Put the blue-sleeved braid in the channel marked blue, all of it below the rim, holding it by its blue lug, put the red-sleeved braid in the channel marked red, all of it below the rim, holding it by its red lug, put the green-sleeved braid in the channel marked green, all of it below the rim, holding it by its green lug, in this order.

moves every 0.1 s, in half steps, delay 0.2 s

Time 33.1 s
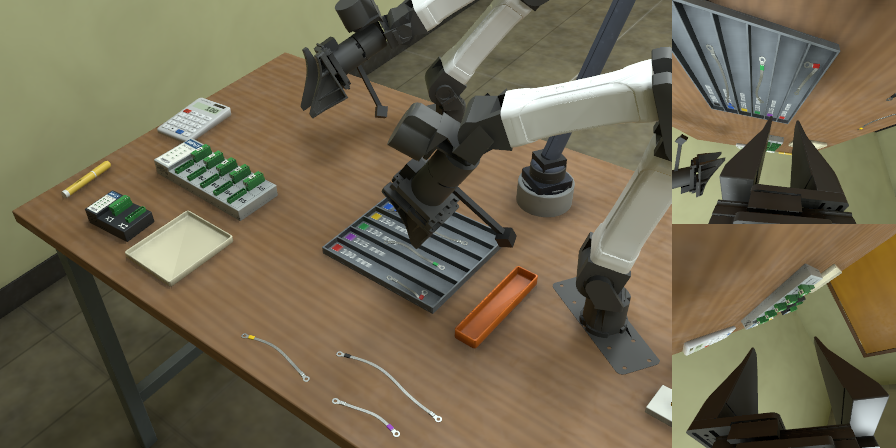C540 R472693570416535458533471410075 L518697474461584537438505422030

L497494497
L498496499502502501500
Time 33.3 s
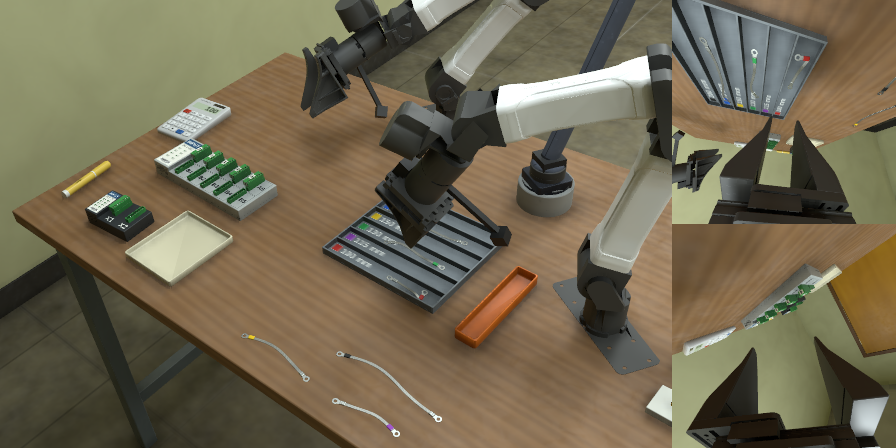C540 R472693570416535458533471410075 L517694471461584537438505422030

hold
hold
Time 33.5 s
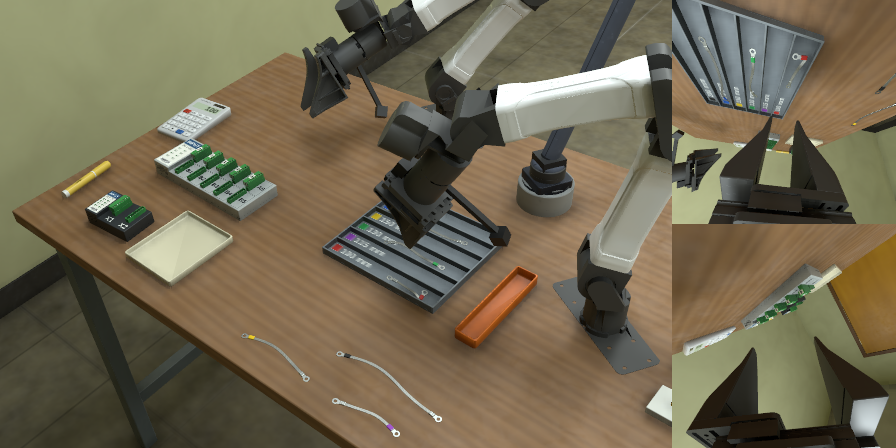C540 R472693570416535458533471410075 L516694471461584537438506422030

hold
hold
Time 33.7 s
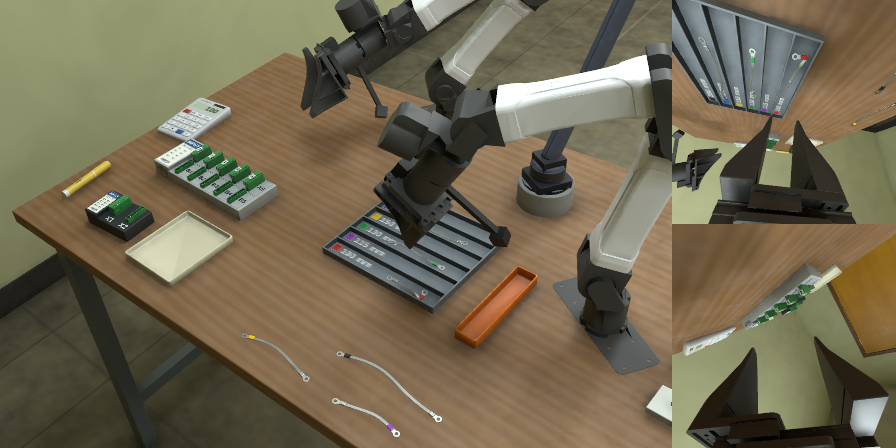C540 R472693570416535458533471410075 L516694471461584537437506422030

hold
hold
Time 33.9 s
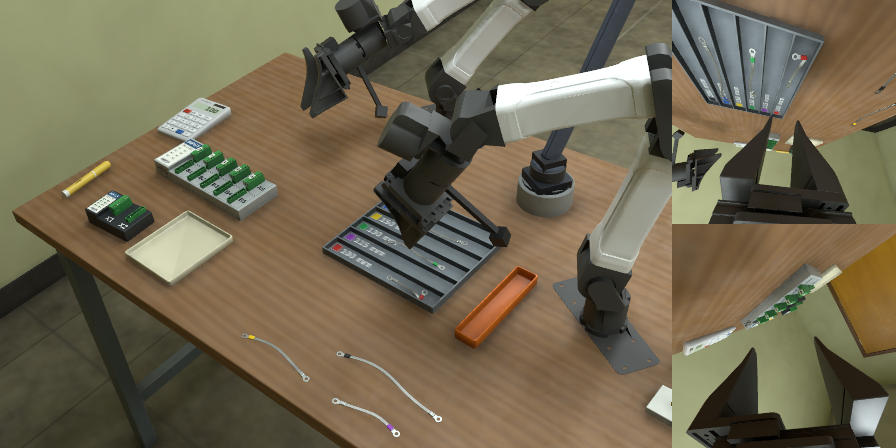C540 R472693570416535458533471410075 L516694471461584537438506422030

hold
hold
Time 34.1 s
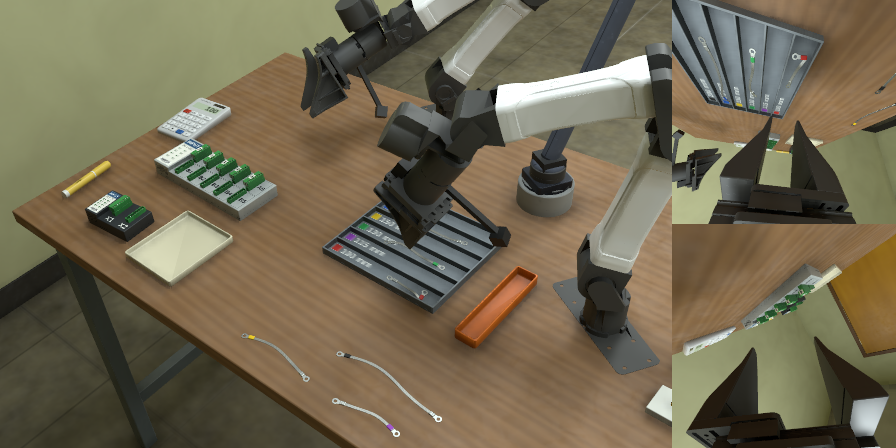C540 R472693570416535458533471410075 L516694471461584537438506422030

hold
hold
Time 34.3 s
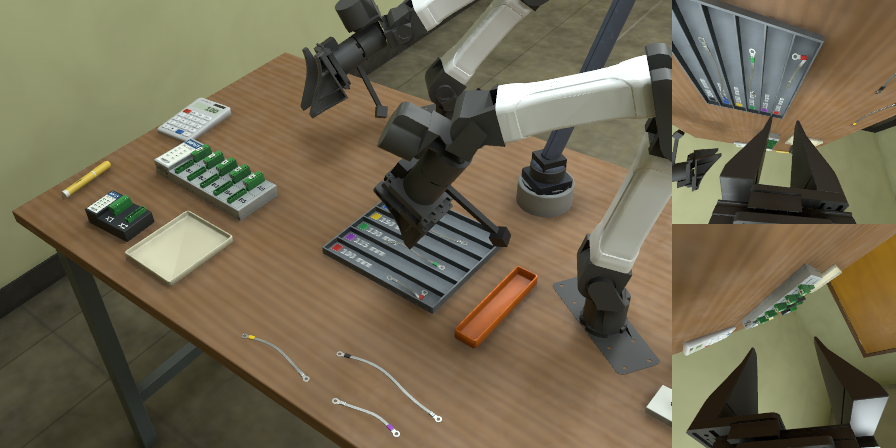C540 R472693570416535458533471410075 L516694471461584537438506422030

done
